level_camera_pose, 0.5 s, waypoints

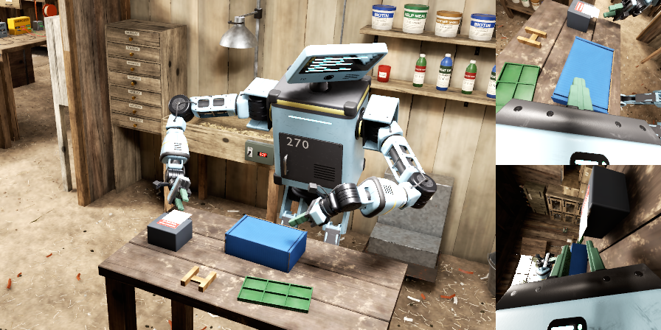R -205 948 1770, 28 5 -96, -41 91 -7, 30. L 182 868 1517, -74 61 27, 34 0 94, 0. Base. Camera 1032, 2 40 91, 100 -4 0
R449737692528505404459591493030 L545717629426561527534500594000 B500500500

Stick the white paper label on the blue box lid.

R446738693526505403461592494030 L545717629426561528534500594000
